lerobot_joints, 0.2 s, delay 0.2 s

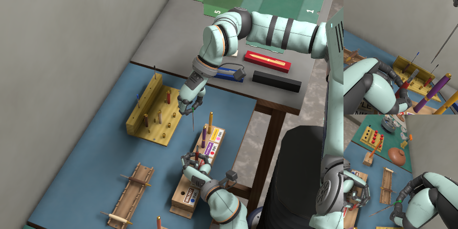R joints 91 30 -41 105 108 -112 70, 453 53 1086, -2 -2 -100, 61 79 -2, 0, tips 15 31 90, 17 43 92, 5 38 54. L joints 24 60 -41 133 3 -24 146, 427 76 932, 11 -98 -18, -99 -11 1, 0, tips 15 -29 90, 15 -47 91, 5 -38 54. Torso joints 203. Base. Camera 319 777 1999, 15 -60 -78, -97 -24 0
{"right_j1.pos": 90.8, "right_j2.pos": 30.3, "right_j3.pos": -40.6, "right_j4.pos": 105.4, "right_j5.pos": 107.6, "right_j6.pos": -112.2, "right_j7.pos": 70.5, "right_grip.pos": 0, "right_thumb_x.pos": 14.9, "right_thumb_y.pos": 30.5, "right_thumb_z.pos": 89.6, "right_index_x.pos": 16.6, "right_index_y.pos": 43.4, "right_index_z.pos": 91.5, "right_middle_x.pos": 5.1, "right_middle_y.pos": 37.6, "right_middle_z.pos": 54.1, "left_j1.pos": 23.9, "left_j2.pos": 60.2, "left_j3.pos": -40.5, "left_j4.pos": 133.2, "left_j5.pos": 3.3, "left_j6.pos": -23.8, "left_j7.pos": 145.9, "left_grip.pos": 1, "left_thumb_x.pos": 14.7, "left_thumb_y.pos": -29.4, "left_thumb_z.pos": 89.8, "left_index_x.pos": 15.5, "left_index_y.pos": -47.1, "left_index_z.pos": 91.4, "left_middle_x.pos": 5.3, "left_middle_y.pos": -37.6, "left_middle_z.pos": 53.9, "t1.pos": 203.3, "forward.pos": 0.0, "left.pos": 0.0, "turn_left.pos": 0.0}

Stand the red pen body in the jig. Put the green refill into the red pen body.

{"right_j1.pos": 90.9, "right_j2.pos": 30.3, "right_j3.pos": -40.6, "right_j4.pos": 105.4, "right_j5.pos": 107.6, "right_j6.pos": -112.2, "right_j7.pos": 70.5, "right_grip.pos": 0, "right_thumb_x.pos": 15.6, "right_thumb_y.pos": 34.2, "right_thumb_z.pos": 87.9, "right_index_x.pos": 16.9, "right_index_y.pos": 40.9, "right_index_z.pos": 90.0, "right_middle_x.pos": 5.1, "right_middle_y.pos": 37.6, "right_middle_z.pos": 54.0, "left_j1.pos": 23.2, "left_j2.pos": 59.7, "left_j3.pos": -40.4, "left_j4.pos": 132.3, "left_j5.pos": 2.2, "left_j6.pos": -22.6, "left_j7.pos": 145.2, "left_grip.pos": 0, "left_thumb_x.pos": 15.6, "left_thumb_y.pos": -31.5, "left_thumb_z.pos": 88.5, "left_index_x.pos": 16.3, "left_index_y.pos": -44.2, "left_index_z.pos": 89.7, "left_middle_x.pos": 5.3, "left_middle_y.pos": -37.6, "left_middle_z.pos": 53.8, "t1.pos": 203.3, "forward.pos": 0.0, "left.pos": 0.1, "turn_left.pos": 0.0}
